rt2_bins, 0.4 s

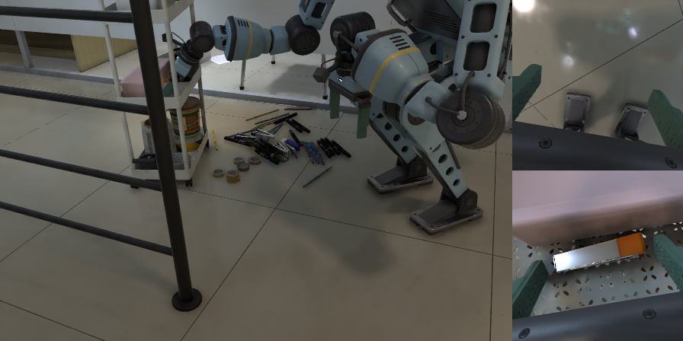R 640 -495 314, 51 -39 -76, -44 -88 15, 110. L 336 99 362, 0 0 -100, 0 -100 0, 110. Camera 866 964 812, -29 -82 -49, -93 35 -4

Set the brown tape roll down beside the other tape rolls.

0 107 143 158 128 128 128 0 128 128 128 128 128 128 0
